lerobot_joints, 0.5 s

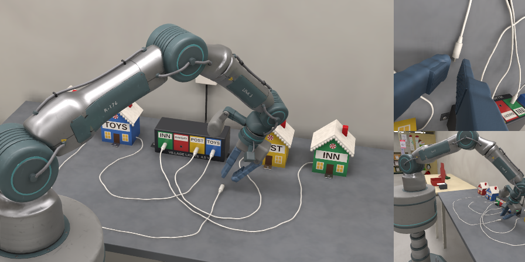R joints 32 65 69 23 63 -48, 604 -261 51, -2 43 -90, -4 90 43, 14. Torso joints 296. Base. Camera -859 -704 1080, 81 30 -51, 35 -94 1
{"j1.pos": 32.2, "j2.pos": 64.7, "j3.pos": 69.0, "j4.pos": 22.9, "j5.pos": 63.3, "j6.pos": -48.2, "grip.pos": 16, "t1.pos": 295.6, "forward.pos": 0.0, "left.pos": 0.0, "turn_left.pos": 0.0}

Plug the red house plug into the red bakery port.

{"j1.pos": 32.5, "j2.pos": 64.7, "j3.pos": 70.2, "j4.pos": 23.1, "j5.pos": 62.4, "j6.pos": -48.9, "grip.pos": 16, "t1.pos": 295.7, "forward.pos": -0.1, "left.pos": 0.0, "turn_left.pos": 0.0}
